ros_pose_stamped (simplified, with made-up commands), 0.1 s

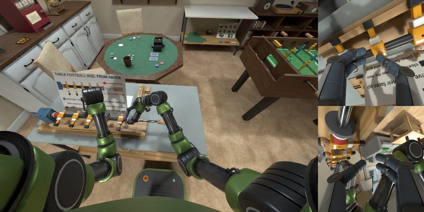R 410 211 946, -55 62 -56, -80 -58 15, 19, tips 0 -19 145, 12 18 146, -12 18 147. L 443 370 918, -5 -6 -100, 51 86 -8, 20, tips 0 19 145, 12 -18 146, -12 -18 146. Base. Camera 105 6 1543, 57 4 -82, 6 -100 0
right_pose: {position: {x: 0.4095, y: 0.2106, z: 0.9463}, orientation: {x: -0.769, y: 0.432, z: 0.445, w: 0.154}}
right_gripper: {position: 0.0193}
right_thumb: {thumb_x: 0.0000, thumb_y: -0.0187, thumb_z: 0.1449}
right_index: {index_x: 0.0115, index_y: 0.0177, index_z: 0.1463}
right_middle: {middle_x: -0.0115, middle_y: 0.0178, middle_z: 0.1468}
left_pose: {position: {x: 0.4425, y: 0.3702, z: 0.9182}, orientation: {x: -0.265, y: -0.964, z: 0.036, w: 0.014}}
left_gripper: {position: 0.0200}
left_thumb: {thumb_x: 0.0000, thumb_y: 0.0190, thumb_z: 0.1453}
left_index: {index_x: 0.0115, index_y: -0.0184, index_z: 0.1464}
left_middle: {middle_x: -0.0115, middle_y: -0.0178, middle_z: 0.1465}
base: {forward: 0.0000, left: 0.0000, turn_left: 0.000}

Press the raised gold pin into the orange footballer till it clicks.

right_pose: {position: {x: 0.4095, y: 0.2107, z: 0.9463}, orientation: {x: -0.769, y: 0.432, z: 0.445, w: 0.154}}
right_gripper: {position: 0.0198}
right_thumb: {thumb_x: 0.0000, thumb_y: -0.0190, thumb_z: 0.1450}
right_index: {index_x: 0.0115, index_y: 0.0181, index_z: 0.1464}
right_middle: {middle_x: -0.0115, middle_y: 0.0181, middle_z: 0.1471}
left_pose: {position: {x: 0.4425, y: 0.3700, z: 0.9093}, orientation: {x: -0.265, y: -0.963, z: 0.036, w: 0.014}}
left_gripper: {position: 0.0202}
left_thumb: {thumb_x: 0.0000, thumb_y: 0.0195, thumb_z: 0.1453}
left_index: {index_x: 0.0115, index_y: -0.0188, index_z: 0.1468}
left_middle: {middle_x: -0.0115, middle_y: -0.0172, middle_z: 0.1463}
base: {forward: 0.0000, left: -0.0002, turn_left: 0.000}
